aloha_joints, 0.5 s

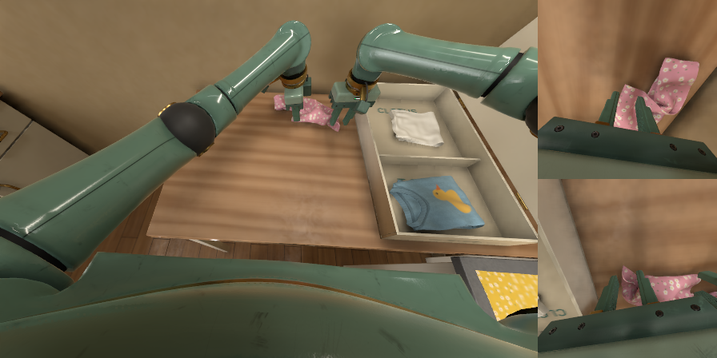R joints 97 33 -97 79 115 -92 67, 592 -193 39, 3 2 -100, -13 99 2, 32. L joints 77 -12 -48 44 79 -107 -15, 621 -60 37, 8 -20 -98, 100 -1 9, 30. Torso joints 247. Base. Head 3 64. Camera 168 3 460, 44 3 -90, 6 -100 0
[1.343, -0.202, -0.845, 0.766, 1.372, -1.866, -0.269, 0.27, 1.700, 0.571, -1.699, 1.387, 2.009, -1.613, 1.176, 0.29, 0.247, 0.000, 0.000, 0.000, 0.057, 1.109]

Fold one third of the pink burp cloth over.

[1.368, -0.253, -0.823, 0.573, 1.366, -1.754, -0.446, 0.27, 1.652, 0.538, -1.707, 1.343, 1.958, -1.590, 1.123, 0.29, 0.247, 0.000, 0.000, 0.000, 0.057, 1.109]
